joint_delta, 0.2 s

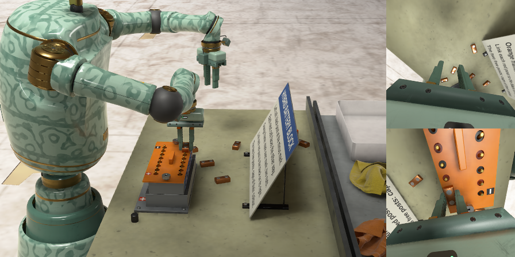R joints 85 9 -96 100 105 -102 33, 406 23 106, 0 0 -100, -100 -1 0, 21. L joints 81 65 -68 112 124 -119 -53, 464 331 213, 0 0 -100, 66 -75 0, 35. Torso joints 259. Base. Camera 616 -1701 875, -10 92 -38, 99 10 -2

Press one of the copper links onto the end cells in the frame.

R500501500501501500500479 L499500500500499501500500
